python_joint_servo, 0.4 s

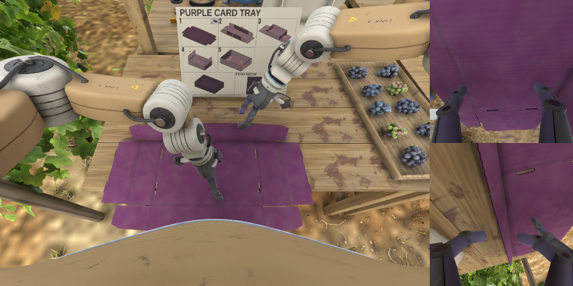R joints 95 15 -119 73 -41 29 -8, 450 -82 94, -9 44 -89, -96 20 20, 47, tips 0 -31 131, 0 32 131. L joints 76 5 -99 102 -65 -19 1, 284 -14 39, 0 -31 -95, 100 -1 1, 118, tips 0 66 149, 0 -68 149. Torso joints 546. Base. Head 0 60. Camera 88 -1 578, 49 0 -87, 0 -100 0
right.servo_j([1.663, 0.263, -2.083, 1.275, -0.724, 0.500, -0.142])
right.gripper.move(0.047)
right.move_thumb(0.000, -0.031, 0.131)
right.move_index(0.000, 0.032, 0.131)
left.servo_j([1.318, 0.084, -1.723, 1.778, -1.128, -0.327, 0.018])
left.gripper.move(0.118)
left.move_thumb(0.000, 0.066, 0.149)
left.move_index(0.000, -0.068, 0.149)
torso.move(0.546)
base.move(0.000, 0.000, 0.000)
head.move(-0.001, 1.049)

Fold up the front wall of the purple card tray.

right.servo_j([1.668, 0.263, -2.082, 1.278, -0.728, 0.502, -0.141])
right.gripper.move(0.048)
right.move_thumb(0.000, -0.032, 0.131)
left.servo_j([1.324, 0.084, -1.716, 1.778, -1.136, -0.311, 0.023])
left.gripper.move(0.126)
left.move_thumb(0.000, 0.074, 0.146)
left.move_index(0.000, -0.073, 0.147)
